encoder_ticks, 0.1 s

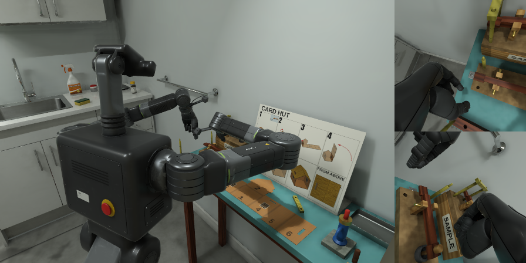R joints 92 36 -88 105 37 -60 47, 606 -77 107, 38 -10 -92, 81 51 28, 0, tips 21 44 80, 17 48 125, 6 44 74, -10 40 66, -22 39 60. L joints 89 23 -69 81 66 -94 81, 584 70 107, -27 -30 -92, -86 -36 37, 13, tips 15 -28 125, 15 -67 126, 6 -44 75, -10 -40 66, -21 -39 59. Torso joints 210. Base. Camera -357 -504 623, 78 47 -41, 50 -87 -5
3100,2455,1048,3238,2466,1362,2585,0,21,44,80,17,48,125,6,44,74,-10,40,66,-22,39,60,3057,2310,1257,2970,2794,982,2965,13,15,-28,125,15,-67,126,6,-44,75,-10,-40,66,-21,-39,59,210,0,0,2048

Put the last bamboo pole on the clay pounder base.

3122,2539,1040,3352,2504,1305,2591,0,21,44,80,17,48,125,6,44,74,-10,40,67,-22,38,61,3088,2373,1207,3175,2714,892,3079,13,15,-27,125,15,-66,126,6,-44,74,-10,-40,66,-21,-39,59,210,0,0,2048
